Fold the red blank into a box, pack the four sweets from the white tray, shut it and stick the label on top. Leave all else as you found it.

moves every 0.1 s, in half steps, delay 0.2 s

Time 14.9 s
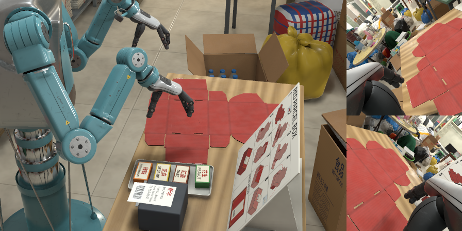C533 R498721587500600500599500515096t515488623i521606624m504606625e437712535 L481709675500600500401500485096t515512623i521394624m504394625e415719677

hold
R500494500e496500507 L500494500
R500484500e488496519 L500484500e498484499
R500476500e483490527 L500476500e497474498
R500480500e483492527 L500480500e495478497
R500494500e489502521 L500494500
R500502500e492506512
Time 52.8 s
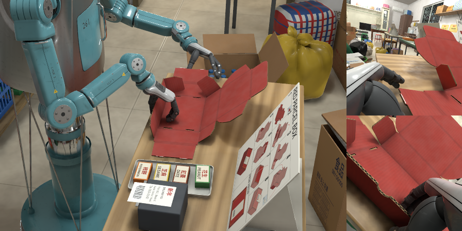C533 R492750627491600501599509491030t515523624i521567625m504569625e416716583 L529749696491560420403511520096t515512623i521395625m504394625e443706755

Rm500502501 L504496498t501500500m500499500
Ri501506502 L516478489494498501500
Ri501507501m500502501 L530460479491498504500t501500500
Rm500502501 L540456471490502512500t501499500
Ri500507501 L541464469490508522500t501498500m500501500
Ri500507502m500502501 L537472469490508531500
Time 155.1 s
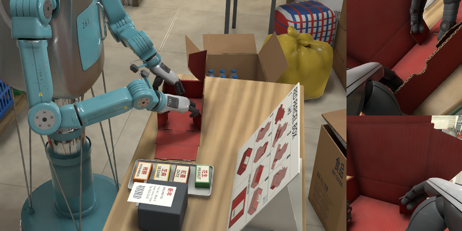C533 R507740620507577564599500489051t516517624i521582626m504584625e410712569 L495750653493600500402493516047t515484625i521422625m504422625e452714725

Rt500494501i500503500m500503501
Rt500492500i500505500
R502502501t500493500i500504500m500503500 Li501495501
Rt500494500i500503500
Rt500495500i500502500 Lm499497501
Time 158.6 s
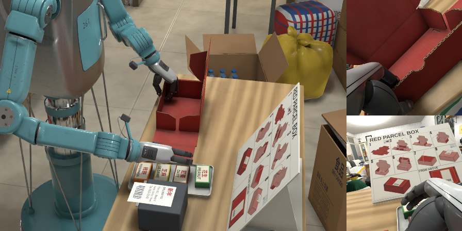C533 R505741564556556561580484441062t515508625i521586626m504586625e389704557 L493746654488599502402488516000t516457621i520446623m505445623e454714725

R509518527500506500500 L524478529500508500500
R509516527500506500500 L528484534499508502500
R508516524500506500500 L528486534499508502500i499523487m500510495
R508518524500506500500 L528486534500510500500
R509518527500506500500 L528486534500510500500
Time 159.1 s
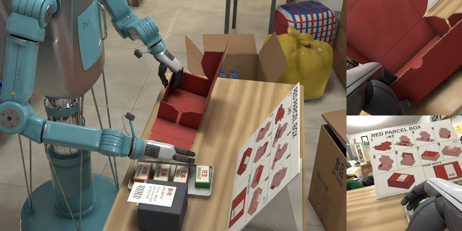C533 R508746571559556558576484437062t515508625i521586626m504586625e391710567 L500740662488599502403488522000t516457621i520446624m504445623e457711731

R509518527500506500500 L527488536502508501500
R507514519 L521490527500506500500
R504506509 L511494512
R502500511
R504500527
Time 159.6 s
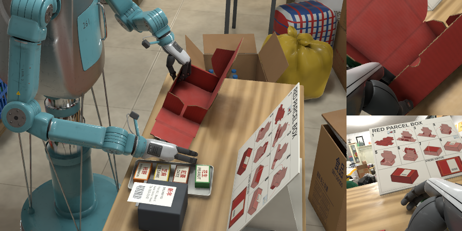C533 R510749576561556556574484435062t515508625i521586626m504586625e392714575 L505737668488599503405488528000t516457621i520446624m504445623e460708738

R508500540 L500500500
R509500549t502497500
R507502545t505493500 L496510495
R506504532t509487501 L494528491
R503504521t512482501 L492542490
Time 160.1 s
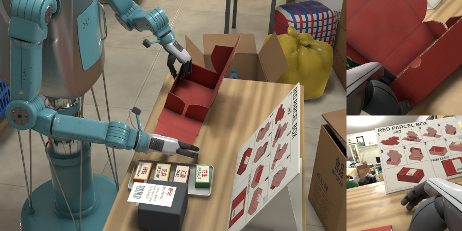C533 R511749583561557555574483435049t507522623i521586626m504586625e393716583 L505739670489599504405488527000t515457621i520446624m503446623e459708739

Rt512481501 L491548492t506470483i499524487m501508497
Rt504493500 L493544500e490502508
L494538501e493500507
Rt499500500 L497530501
Rt499502500 L497526501
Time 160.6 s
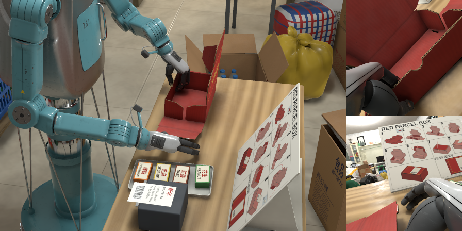C533 R511749585561556556574484435068t519502624i521586626m504586625e394717585 L503748668489599503405488528000t517458622i521446624m504446624e456709740

Rt498503500 L496528502
Rt498503500 Lt504469482i498521489m501508496
Rt498503500
Rt499503500
Rt499503500
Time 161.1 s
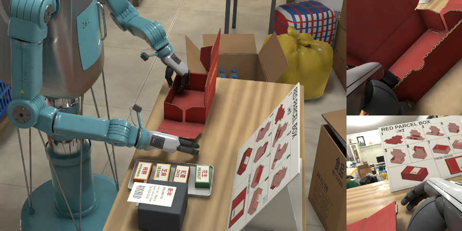C533 R511749585561556556574484435065t516506624i521586626m504586625e394717585 L504749668490599502405490528000t517459622i521447623m505447623e455709741

R494500513500502500500
R483500534500504500500t500502500
R480500554502504504500
R488498559503502507500e489502566
R500490559508498510500t501500500e500502548
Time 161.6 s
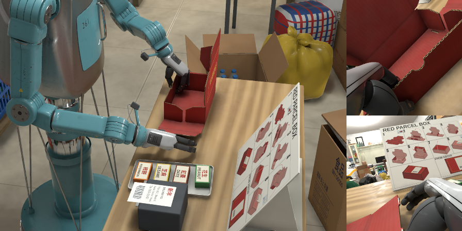C533 R508749592562556555573485433062t514509624i521586626m504586625e391717594 L504749668490599502405490528000t517459622i521447623m505447623e455709741

R510484559514494516500e513502527
R516478553519490519500t501499500e523504501
R518474547522486521500e529504473
R515476540522482521500t501498500e532504457
R513480539523482519500e535500449
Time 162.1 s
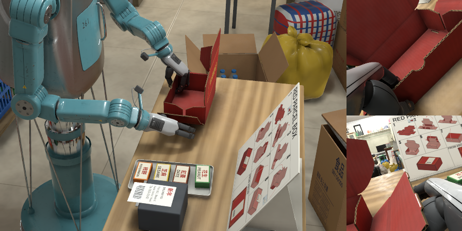C533 R509744606550556567578504438061t515509624i521586626m504586625e394718597 L503749668490599502405490528000t517459622i521447623m505447623e455709741

R511482538526482519500t502496500i500501500m500501500e537498443
R512486536526482519500t503496500e539494442
R509492527521486516500t503496501e533494455
R506498513t503496501
Rt502497500
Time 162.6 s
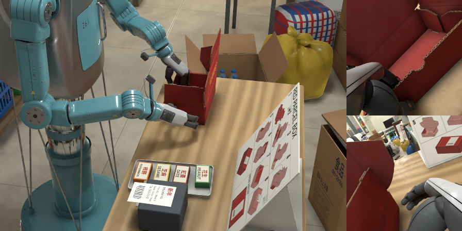C533 R511739616529546584584529454064t515507624i521586626m504586625e403717584 L504749668490599502405490528000t517459622i521447623m505447623e455709741

hold
hold
R505494503508496514500t503494500i500502500m500502500
R508486505515490529500t503493500i500503500m500503500
R512482508518490535500t503492500i500504500m500504500
R512482510515494536500t504493499m500504500
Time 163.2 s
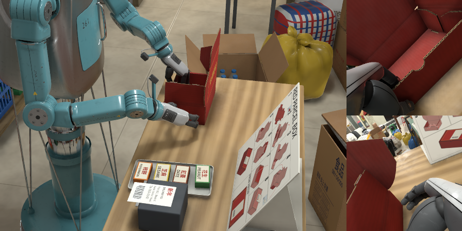C533 R511738617523544587583538459067t514506625i521587626m504587625e408716581 L504749668490599502405490528000t517459622i521447623m505447623e455709741

R510484514506506535500t503494499i500503500
R508488517498516532500t503495500i500503500m500503500
R505492518493526526500t502497500e518498505
R504496519489532521500t501500500i500501500m500501500e512500503
R505498518485536516500t501503500e511498502
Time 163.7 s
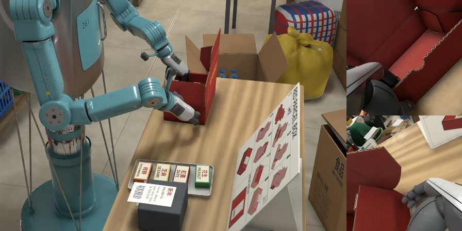C533 R512734620513542590566564460082t516495624i521593626m504593625e418715581 L504749668490599502405490528000t517459622i521447623m505447623e455709741

R504500519483536515500t500504501i500499500m500498500e516498505
R503504518480534513500t499505501i500501500m500499500e520498510
R503508518478534512500t499509501i500497500m500498500e524496511
R504510517476534511500t500514501i500494500m500497500e532492506
R503512514475532510500m500497500e541490502
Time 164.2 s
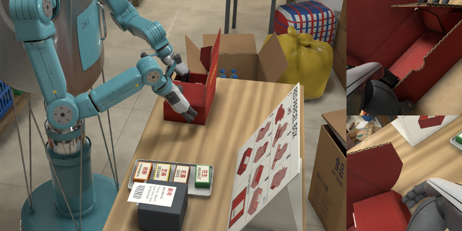C533 R513734624532558575540564434080t515498624i521593626m504592625e423714582 L504749668490599502405490528000t517459622i521447623m505447623e455709741

R502516511475528510500t501515500i500492500m500494500e543490506
R502518508476524511500t500510500e541488514
R500516507479520510500t500512499i500492500m500493500e534492521
R500514504480518509500m500494500e525496528
R501516503479518508500t500504499i500497499e522496533
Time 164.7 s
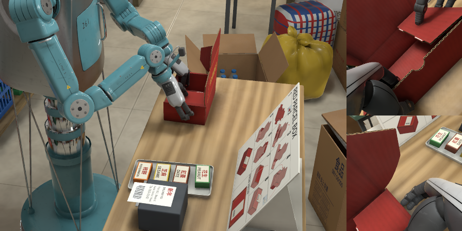C533 R513738627543576549513549414055t515513625i521582626m504584625e433712585 L504749668490599502405490528000t517459622i521447623m505447623e455709741

R501516506479516508500t500504499i500496499m500495499
R501516506477516509500t501504500i500496500m500495500
R501518506476518508500t500504500m500495500
R500520504477518507500t500505500i500497500
R498520503480518506500t500505500i500496500m500497500
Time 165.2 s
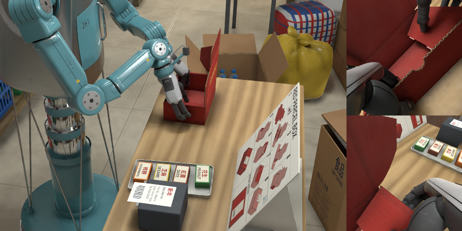C533 R512742627543586529497533406044t515518624i521576625m504577625e439710594 L504749668490599502405490528000t517459622i521447623m505447623e455709741

R497518501485516505500t500505500m500497500e517492522
R498518499490514505500t500505500i500497500m500497500e516492512
R498516496493512503500t499505499i500497499m500497499e513494506
R499514497496510502500t499505499i500496499m500497499e510494504
R499512497498506503500t499506499i500496499m500497500e508494498
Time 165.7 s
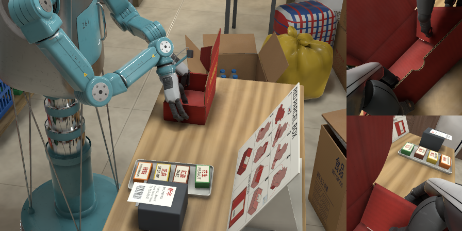C533 R511745626543590509482519403034t516523624i521572625m504572625e442708600 L504749668490599502405490528000t517459622i521447623m505447623e455709741

R500508496t499506499i500497500m500497500e508496495
Rt499506499i500497500m500497500
Rt499507499i500496500m500497500
Rt499508498i500495499m500497499 L503502499500500500500
Rt500509498i500495499m500496499
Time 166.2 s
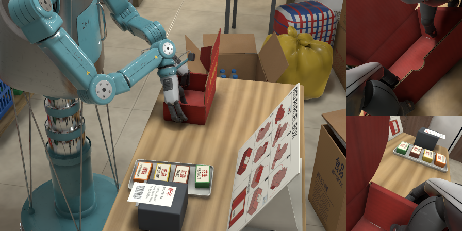C533 R511747626542591506478517404024t517528623i521566624m504567624e444708599 L504749668490599502405490528000t517459622i521447623m505447623e455709741

Rt500510498i500494499m500495499
Rt500511497i500493498
Rt500511497m500495499
hold
R500502500t500507498i500496499m500496499 L494512501502500504500t502475488i498517492m500506497
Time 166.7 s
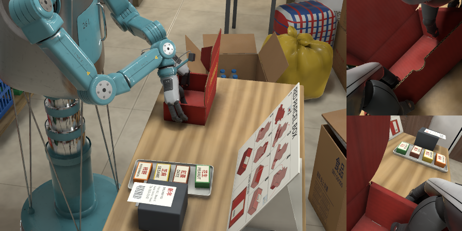C533 R511747625542591506478517404020t516530623i521565624m504566625e444708599 L504749668490600502404490528000t517459622i521447624m505447623e455709741

R498504499 L490524501504500505500t502480491i499514494m500505498
R499504497497500501500 L488526500t501483493i497511495m499503498
R499504497i499495499 L487526501t500485494i496509496m499502499
R499502494496502502500t499510498i499494499 Lt500487495i498508496m500502499
R499502494496502502500t500512497m500496499 Lt501489496i500508497m500501500
R499502494494500501500t500514496i500494498
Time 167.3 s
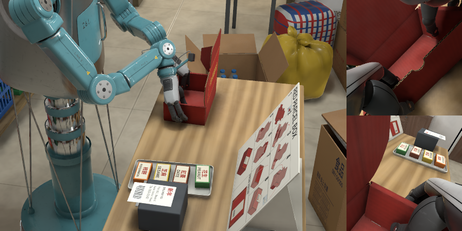C533 R511747625542591505478516404021t517529623i521564624m504565625e444708599 L504749668490599502404490528000t516459622i521446624m504446623e455709740

L491522504504500505500t501490497i499507498
hold
Lt501491497
Rt500515496m501496499
Rt502527490i499486495m501492497
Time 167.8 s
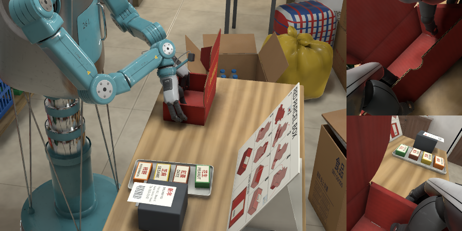C533 R510747625541591503478513403020t517529624i521563624m504564625e444707600 L503750668489599503405489528000t516459622i521446624m504445623e455710740

R500500496t502528489i499485495e494504506
Rt502530488i500484494m500491496e492504509
Rt502530488i500483494m500490496 Li500507498
R502498494t502531488
Rt502532487i499482493e495504504
R503496495t503532486m501489496
